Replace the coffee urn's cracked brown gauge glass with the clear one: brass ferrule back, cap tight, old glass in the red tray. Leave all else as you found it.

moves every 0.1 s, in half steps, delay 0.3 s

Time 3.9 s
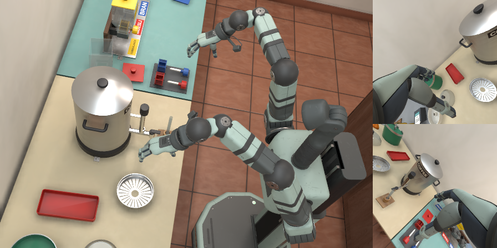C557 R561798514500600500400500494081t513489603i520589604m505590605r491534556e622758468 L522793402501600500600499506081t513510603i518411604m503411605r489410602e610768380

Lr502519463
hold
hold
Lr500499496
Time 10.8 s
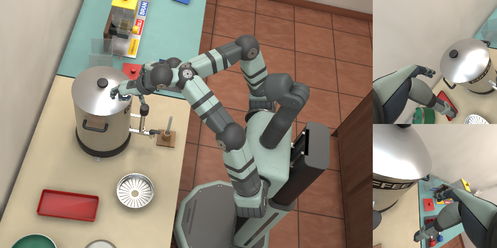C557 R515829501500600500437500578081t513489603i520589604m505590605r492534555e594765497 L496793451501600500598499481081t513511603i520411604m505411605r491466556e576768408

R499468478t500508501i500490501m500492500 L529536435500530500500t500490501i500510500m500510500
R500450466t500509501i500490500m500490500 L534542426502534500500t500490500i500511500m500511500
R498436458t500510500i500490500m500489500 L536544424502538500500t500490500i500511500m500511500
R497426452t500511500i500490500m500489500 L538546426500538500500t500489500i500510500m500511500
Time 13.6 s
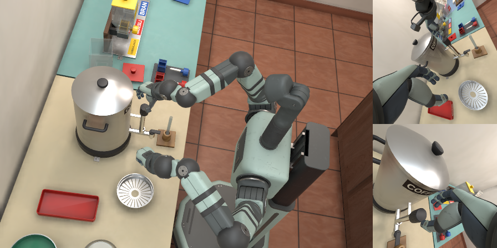C557 R512829476500600500437500578044t513511604i520568605m505568605r492534555e589767480 L516821406500600500555500417036t513485605i520437605m505436605r491466556e577780336

R506540502t501512498i500494499m500494499r500500499
R504544502t500502500i500498500m500497500r500500501
R504540500t500502500i500496500m500496500r500500501
R504530500t499501501i500496501m500496501
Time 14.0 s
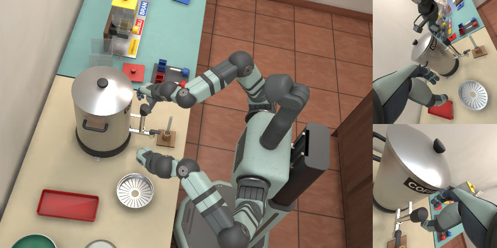C557 R512832476500600500437500578041t513513604i520566605m505567605r492534555e588768481 L516821406500600500555500417036t513485605i520437605m505436605r491466556e577780336

R502516502t500498500i500495500m500496500
Ri500501500m500495500
R504500500t501510499i499495499m500496499r500500499
R504500500t501519496i499491498m500493498r500500497
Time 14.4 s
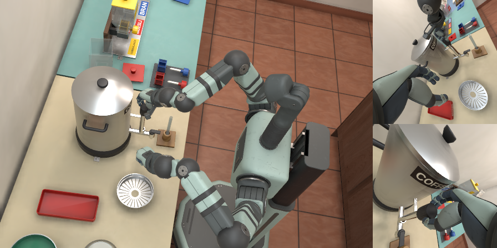C557 R512840476500600500437500578032t513518604i520562605m505562605r491534556e585770483 L516821406500600500555500417036t513485605i520437605m505436605r491466556e577780336

Rt502526492i499486497m500489496
R502498500500498500500t502523493r500500497
R500498500500486500500i498486497m500488496
R498498500500468502500t502521494m500489496r500500498
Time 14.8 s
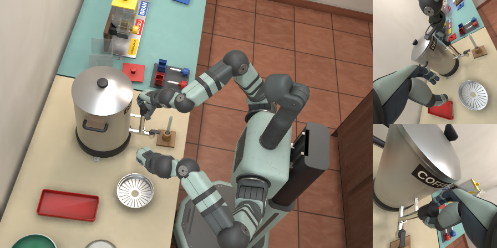C557 R512841476500600500437500578027t513520604i520561605m505559605r491534555e585770483 L516821406500600500555500417036t513485605i520437605m505436605r491466556e577780336

R498498500500444502500t502522493i498487497r500500498
R500498500500424500500t503521493i499488497m500490496r500500498
R500498500500406500500t503520494i499490497m500492497r500500498
R500498500498394500500t503516496i499491498m500493498r500501498e526514618
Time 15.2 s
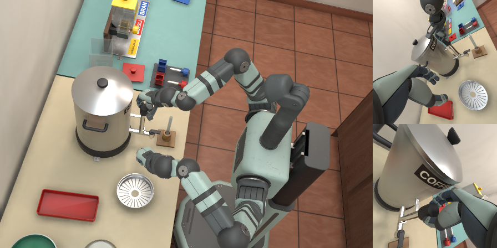C557 R512841476500600500428500570026t512520604i520559606m505558605r492534552e586769486 L516821406500600500555500417036t513485605i520437605m505436605r491466556e577780336

R500498498498390500500t503515496i498493498r500501498
R500498498500390502500m500494498 L502500502
R502498498500390502500t503514496r500501499
R502498498500388502500t502516496i499492498m500494498r500501499
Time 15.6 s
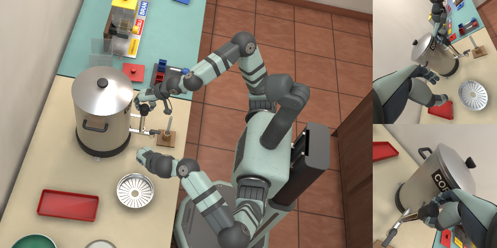C557 R512841476501600500400501510026t512520604i520559605m505558605r492534549e593768507 L516821406500600500555500417036t513485605i520437605m505436605r491466556e577780336

R502498498500388502500t502520494i499489497m500492497r500501499
R502498498500390502500t502524493i499488497m500490497
R502498498500390500500t502522494m500491497
R504498498500390500500t502524492i498487496m500490496
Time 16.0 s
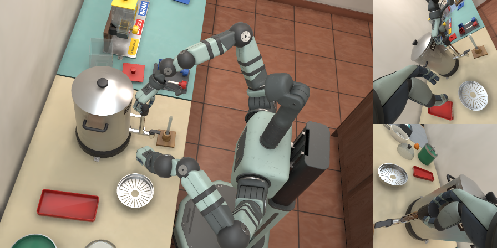C557 R512841476500600500426500433027t513519604i520559605m505558605r491536547e592776522 L516821406500600500555500417036t513485605i520437605m505436605r491466556e577780336

R504500498500400500500t501522493i498488497m500491496
R504500500500416500500t500518495i499490498m500493497
R506498500500436500500t500514496i499492498m500495498
R506500500500456500500t499512497
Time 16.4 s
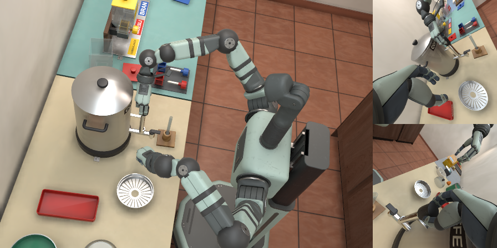C557 R511841476500600500500500400026t514520604i520559605m505558605r491536547e580783518 L516821406500600500555500417036t513485605i520437605m505436605r491466556e577780336

R504500500500478500500t500513497
hold
Rt500516496i499491498m500494498
R504500502500500500500t501517496
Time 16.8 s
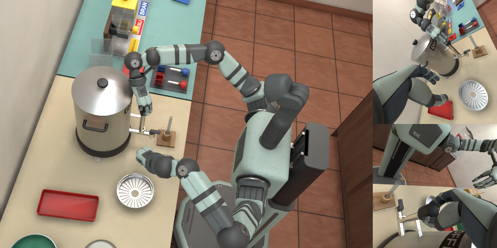C557 R512841476500600500548500412027t513520604i520560605m505558605r491536547e570790509 L516821406500600500555500417036t513485605i520437605m505436605r491466556e577780336

Rt501513497i499493499m500495499
Rt500504500i500498500m500498500
Rt500499500i499500500m500500499
Ri500501500m500501500
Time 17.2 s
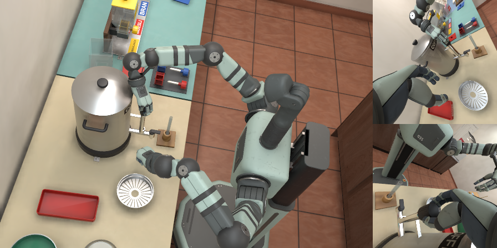C557 R512841476500600500551500414027t513520604i520559605m505558605r491536547e570790509 L516821406500600500555500417036t513485605i520437605m505436605r491466556e577780336

Rt500499500
Ri500501500m500501500
Rt500497500i500503500m500503500
Rt500497500i500503500m500504500
hold
Rr500499504
R504498500500502500500
R504498500500516500500m501501500r500499504
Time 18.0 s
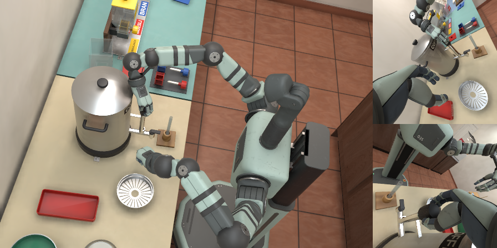C557 R512841476500600500551500414036t513515605i520564606m505563605r491536547e570790509 L516821406500600500555500417036t513485605i520437605m505436605r491466556e577780336

R506498502500532500500r500499504
R506498502500554500500r500499504
R504498500500576500500r500499503
R502496500500594500500e560468549
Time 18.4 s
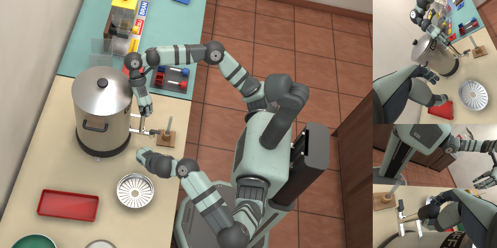C557 R512841476500600500543500410037t513514605i520564606m505564605r492535551e571789510 L516821406500600500555500417036t513485605i520437605m505436605r491466556e577780336

R502496500500604500500r500500501
R502498500500608500500
R500498500500610502500
R500498500500610502500
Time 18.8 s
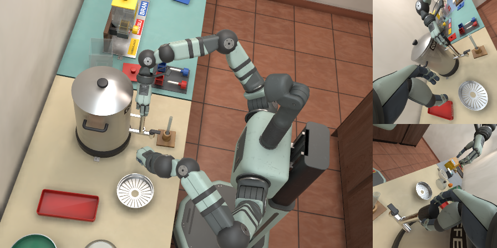C557 R512841476501600500484500401038t513514605i520564606m506565605r492534555e581783519 L516821406500600500555500417036t513485605i520437605m505436605r491466556e577780336

R500498498500610500500
R500498498500608500500e503466444
R500498498500610500500
R500500500500610500500
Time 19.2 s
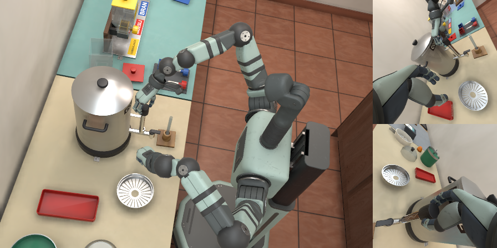C557 R512841476501600500416500445038t513514605i520564606m506565605r492534555e593776523 L516821406500600500555500417036t513485605i520437605m505436605r491466556e577780336

R500500500500608500500
R502500498500600500500 L502498500
R502500500500586500500t500502500i500497500m500498500
R502500502500566500500t500505500i500494500m500495500
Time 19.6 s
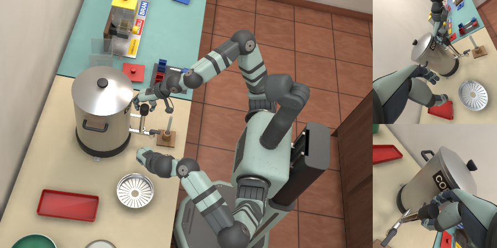C557 R512841476500600500403500524038t513514605i520564606m506565605r492534555e592768507 L516821406500600500555500417036t513485605i520437605m505436605r491466556e577780336

R502500502500544500500t500505500i500494500
R504500502500522500500t500505500i500496500m500495500
R504498502500504500500t500506499i499496499m500497499
R504498502500486500500t502519495i499490497m499491497r500500498
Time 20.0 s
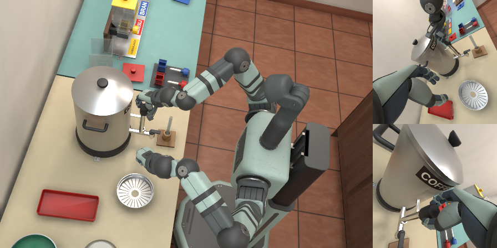C557 R512841476500600500432500574031t513517605i520560606m506562605r492534555e586769486 L516821406500600500555500417036t513485605i520437605m505436605r491466556e577780336

R504498502500468500500t503531488i498484495m499485494
R504498502500444500500t502529489r500500497
R504496502500424502500i498484495e525490589
R504496504498406502500t501525491i498485496m500487495r500500498
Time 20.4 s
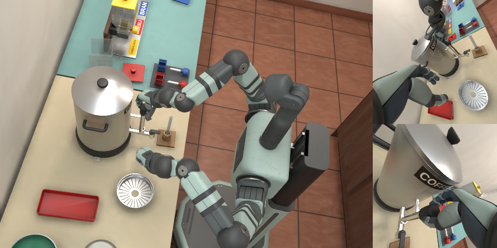C557 R512841476500600500431500573026t513520604i520558605m505560605r492534554e585770484 L516821406500600500555500417036t513485605i520437605m505436605r491466556e577780336

R504498504498396500500t501522493i498487497m500489497r500500498
R502496504500392500500t500518495i498490498m500491498r500500498
R502498502500390502500t499513496i499492498m500493498r500500498
R502498504500388502500t499510497i499493498m500495498r500501498
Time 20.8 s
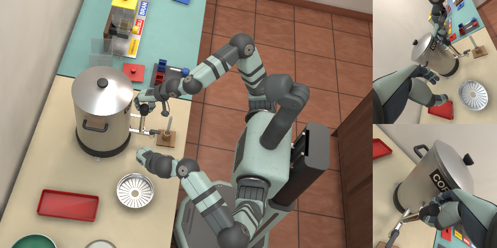C557 R512841476501600500402501520026t514521604i520558605m505559605r492534552e591768502 L516821406500600500555500417036t513485605i520437605m505436605r491466556e577780336

R502498504500388502500t498507499i500495499m500496499r500501498
R500498504500388500500t499509499
R500498504500388500500t499515497i499492498m499493498r500501499
R500498502500388500500t499517495i498491497m499492497r500501499
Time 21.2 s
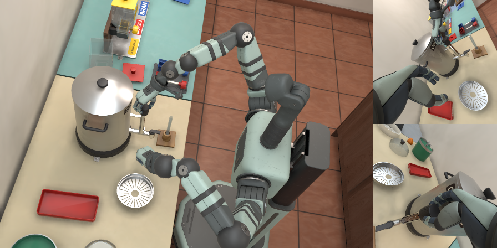C557 R512841476500600500419501441027t513519604i520558606m506560605r492535549e593774521 L516821406500600500555500417036t513485605i520437605m505436605r491466556e577780336

R500498502498390500500t499515496i498492498m500493498
R500498502498400502500t499513496m500494498
R500498502500414502500t499510498i500494499m500495499
R502498500500434500500t499503499i500498499m500498499
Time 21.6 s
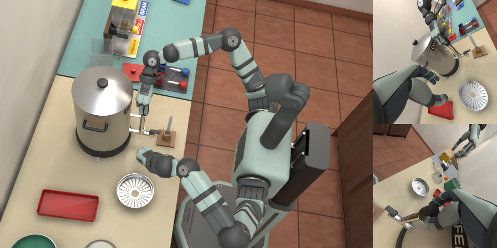C557 R512841476501600501489501401026t514519605i520558605m505559605r492536547e584781520 L516821406500600500555500417036t513485605i520437605m505436605r491466556e577780336

R502500500500454500500t500499500i500499500m499500500
R502500500500476500500i499500500m500501500
R502498500502494500500t499500500i500501500m500501500
R502498500500514500500t499499500m500501500
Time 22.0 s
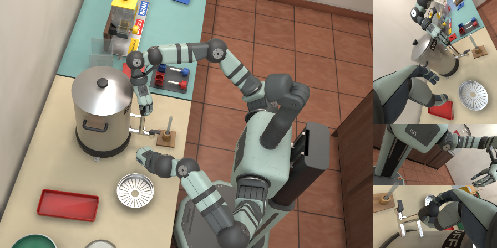C557 R512841476500600500545500411028t514518605i520559605m505560605r492536547e572788511 L516821406500600500555500417036t513485605i520437605m505436605r491466556e577780336

R502500500500532500500t499497500i500503500m500503500
R502500500500556500500t498495500i500505500m500504500r500499502
R504498502500576500500t498497500r500499504
R504496502500592500500t499499500r500499504e557472551
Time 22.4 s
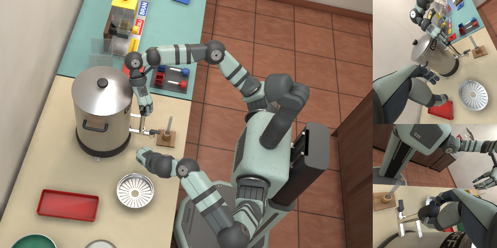C557 R512841476500600500543500410031t515517605i520560606m505561605r492536547e571789510 L516821406500600500555500417036t513485605i520437605m505436605r491466556e577780336

R504496500500604500500r500499505
R502498500500610500500r500499504
R500498500500610500500
R500498500500610500500r500500502
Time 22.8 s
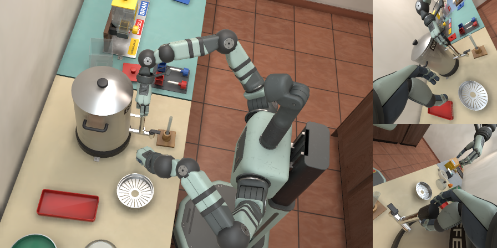C557 R512841476501600500484500401039t513513605i520565606m505565605r492535551e581783519 L516821406500600500555500417036t513485605i520437605m505436605r491466556e577780336

R500498498500610502500
R500498498500610502500
R500498498500610500500
R500498498500610500500
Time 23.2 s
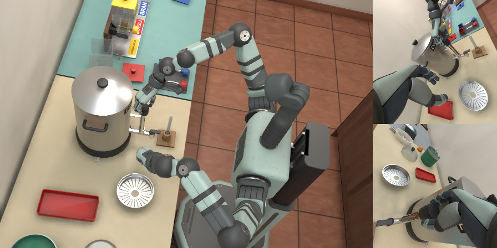C557 R512841476501600500416501446039t513514605i520565606m505565605r492534555e592776523 L516821406500600500555500417036t513485605i520437605m505436605r491466556e577780336

R500500498500608500500
R500500500500600500500
R502500502500586500500t500502500i500498500m500498500
R502500502500564500500t500505500i500494500m500495500
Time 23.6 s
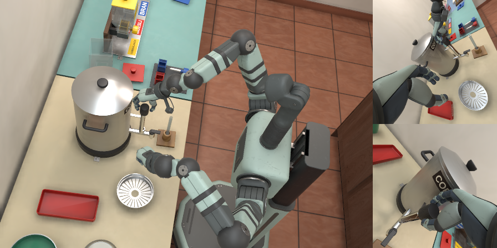C557 R512841476500600500403500524039t513514605i520565606m505565605r492534556e592768506 L516821406500600500555500417036t513485605i520437605m505436605r491466556e577780336

R504500502500544500500t500505500m500495500
R504500502500524500500t500505500i500495500m500495500
R504498502500504500500t500501500i500498500m500499500
R504498502500484500500t501514496i499492498m500493497r500500499
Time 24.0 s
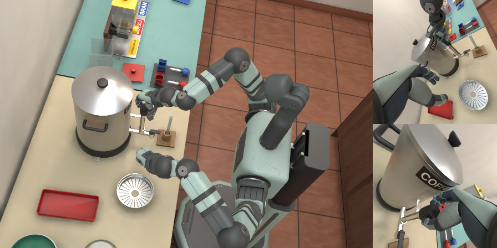C557 R512841476500600500432500573032t513517605i520561606m505562606r492534556e586769486 L516821406500600500555500417036t513485605i520437605m505436605r491466556e577780336

R504498500500466500500t502527491i498486496m500487495r500500497
R502498502500444500500t503530489i498484495m500485494e519490567
R502496502498424502500t502526491i498486496m500486495r500500498
R502496502498408502500i498486496r500500498
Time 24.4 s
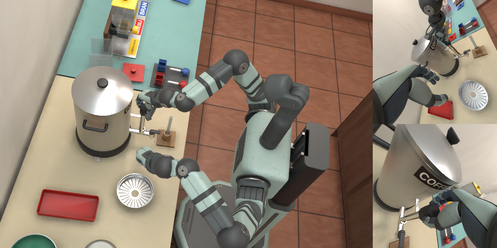C557 R512841476500600500431500572027t513520604i520558605m505560605r492534555e585769484 L516821406500600500555500417036t513485605i520437605m505436605r491466556e577780336

R502496502500396500500t502524492i498488496m500488496r500500498
R502496502500392500500t501520494i498490497m500490497r500500498
R502496502500390502500t501516496i498492498m500492498r500500498
R502496502500390502500t500513497i498493499m500493498r500500498
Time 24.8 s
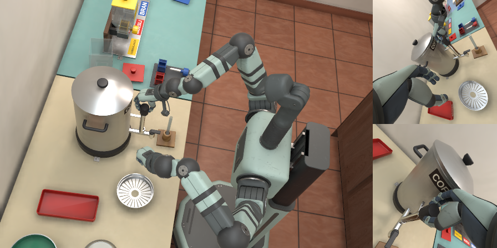C557 R512841476501600500402500520026t513520604i521557605m505559605r492534552e591768502 L516821406500600500555500417036t513485605i520437605m505436605r491466556e577780336

R502498502500390500500t500511497i499494498m500494498r500501498
R502498500500388500500t499509498i499494499m500495499r500501498
R502498500500390500500i499495499
R502498502500390500500t499514497i499493499m500494498r500501499
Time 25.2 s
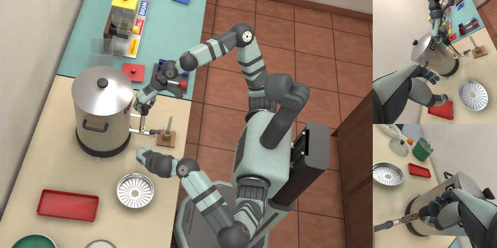C557 R512841476500600500419500441027t514519605i520558606m505559605r492534549e594774521 L516821406500600500555500417036t513485605i520437605m505436605r491466556e577780336

R502498502500390500500t499516496i499492498m500493497
R502498500500400500500t499515496r500501499
R502500500500414500500t499513497
R504498500502434498500m500493498
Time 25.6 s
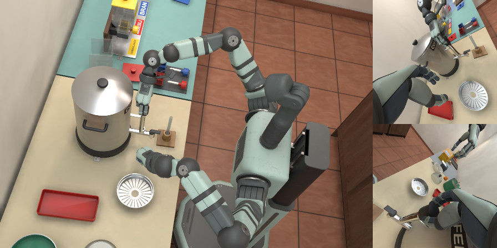C557 R512841476499600500489500401027t514520604i520559606m505560606r492535547e584781521 L516821406500600500555500417036t513485605i520437605m505436605r491466556e577780336

R504498500502456498500
R504500500502478498500t499514497
R504498500500492500500
hold
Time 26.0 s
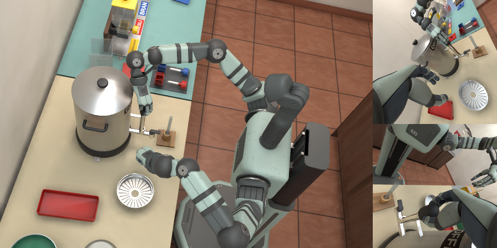C557 R512841476500600500545500411027t514519604i521558606m505559605r492536547e572788511 L516821406500600500555500417036t513485605i520437605m505436605r491466556e577780336

hold
Rt499513497i499493498
hold
Rt499512497m500494498
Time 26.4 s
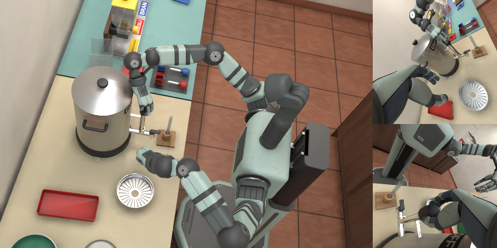C557 R512841476500600500551500414027t513519605i521558605m505559605r492536547e570790509 L516821406500600500555500417036t513485605i520437605m505436605r491466556e577780336

R502498498
Rt499513497
Rt499514497m500493498
Rt500515496
Ri498493498
Rt500508498i499496499m500497499
Rt500499500i501500500m500500499
Ri500501500m500501500
Ri500501500
Rt499500500m500501500
Rt499499500i500501500m500502500
Rt499495500i500505500m500505500
Ri499505500m500504500r500499504
Rt500498500m500502500r500498505
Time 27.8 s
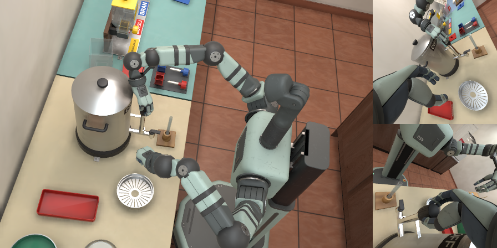C557 R512840476500600500551500414031t513517605i521560605m505561605r492536547e570790509 L516821406500600500555500417036t513485605i520437605m505436605r491466556e577780336

Rr500498506
R504500502500508500500t500501500r500499505
R502500502500524500500
R500498502500544500500r500500502
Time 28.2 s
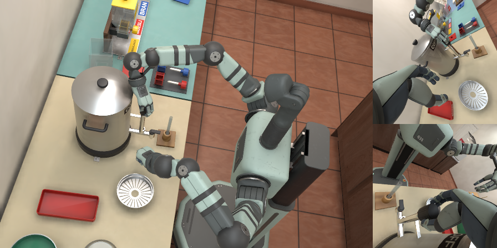C557 R512840476500600500551500414039t513513605i520564605m505565605r492534551e570790509 L516821406500600500555500417036t513485605i520437605m505436605r491466556e577780336

R502496502500566500500
R504496500500584500500
R504498500500600500500e561472551
R502498500500608500500
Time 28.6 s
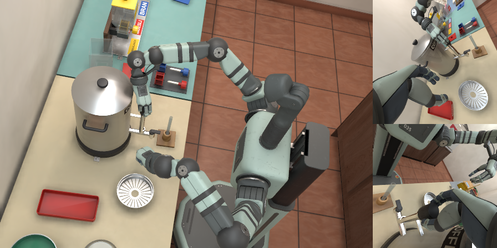C557 R512841476500600500528500404038t513514605i520565605m505565605r492534555e573787512 L516821406500600500555500417036t513485605i520437605m505436605r491466556e577780336

R502498502500610500500
R502498500500608502500
R500498498500608502500
R500498498500610500500
